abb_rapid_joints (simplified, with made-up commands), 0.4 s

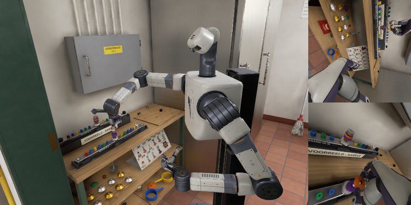R joints 92 37 -107 97 -112 104 -37, 549 -264 108, -1 0 -100, 12 -99 0, 18, tips 17 23 107, 17 69 108, 7 44 67, -10 41 59, -21 41 54. L joints -36 7 -14 122 77 -64 45, 215 -46 53, -29 -92 26, -64 38 66, 96, tips 15 12 123, 21 -106 124, 4 -106 125, -13 -107 122, -28 -104 102. Torso joints 691. Base. Camera 329 808 662, -4 -94 -34, -100 6 -4
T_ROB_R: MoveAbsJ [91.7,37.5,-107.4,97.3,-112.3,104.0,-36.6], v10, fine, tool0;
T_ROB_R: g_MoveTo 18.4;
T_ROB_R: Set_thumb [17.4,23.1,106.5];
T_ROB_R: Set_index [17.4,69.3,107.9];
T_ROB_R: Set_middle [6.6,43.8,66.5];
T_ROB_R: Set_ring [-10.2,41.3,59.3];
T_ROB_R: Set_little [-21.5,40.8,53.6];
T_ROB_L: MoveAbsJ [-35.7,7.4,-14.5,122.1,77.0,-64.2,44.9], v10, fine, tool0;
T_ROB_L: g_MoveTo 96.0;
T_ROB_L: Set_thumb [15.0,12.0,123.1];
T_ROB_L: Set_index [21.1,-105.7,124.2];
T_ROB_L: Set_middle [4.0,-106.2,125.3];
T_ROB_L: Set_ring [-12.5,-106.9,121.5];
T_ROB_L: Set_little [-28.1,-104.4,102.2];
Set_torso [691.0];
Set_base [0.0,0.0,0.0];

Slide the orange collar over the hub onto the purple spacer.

T_ROB_R: MoveAbsJ [91.6,37.1,-107.3,97.1,-112.7,103.8,-36.1], v10, fine, tool0;
T_ROB_R: g_MoveTo 3.9;
T_ROB_R: Set_thumb [17.3,25.1,105.5];
T_ROB_R: Set_index [18.0,65.2,106.6];
T_ROB_R: Set_middle [6.6,43.8,66.4];
T_ROB_R: Set_ring [-10.4,41.5,59.1];
T_ROB_R: Set_little [-20.7,39.9,54.4];
